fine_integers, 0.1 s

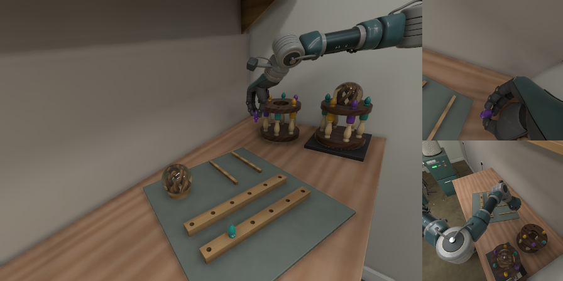R 594 -323 181, 0 4 -100, 89 -46 -2, 9, tips 15 33 124, 24 59 125, 7 55 125, -10 43 56, -22 42 51. Base. Camera 300 300 421, 57 -70 -44, -80 -60 -9
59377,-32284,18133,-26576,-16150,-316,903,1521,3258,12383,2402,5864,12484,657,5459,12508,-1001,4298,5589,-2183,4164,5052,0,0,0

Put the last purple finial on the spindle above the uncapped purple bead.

60527,-37858,19446,-27764,-14017,-348,0,1548,4726,11893,2200,5128,12211,584,4668,12117,-1013,4321,5577,-2144,4166,5042,7,0,-1
